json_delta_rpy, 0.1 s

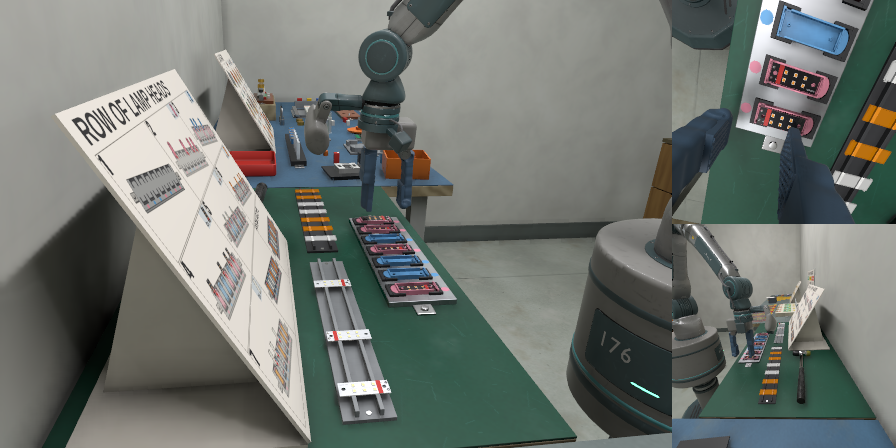R 388 -371 41, 0 -10 -100, 96 -27 3, 49. Base. Camera 783 357 310, -39 -85 -35, -91 40 2

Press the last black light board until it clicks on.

{"arm": {"position": {"x": 6.0, "y": 4.1, "z": 0.8}, "rotation": {"roll": 1.6, "pitch": -2.1, "yaw": 0.0}}}
